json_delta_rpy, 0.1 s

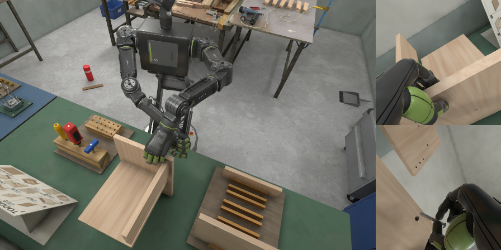R 661 193 1066, 84 -20 50, 25 97 -2, 0, tips 18 36 106, 19 54 108, 7 44 68, -10 42 60, -21 40 54. L 697 114 1087, 2 -18 -98, -97 22 -6, 11, tips 16 -32 123, 20 -58 125, 4 -59 124, -13 -59 121, -27 -58 110. Base. Camera 1086 289 1778, -63 -8 -77, -19 98 6

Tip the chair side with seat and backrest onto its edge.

{"right": {"position": {"x": 2.4, "y": 0.3, "z": 2.9}}, "left": {"grip": 0.00}}
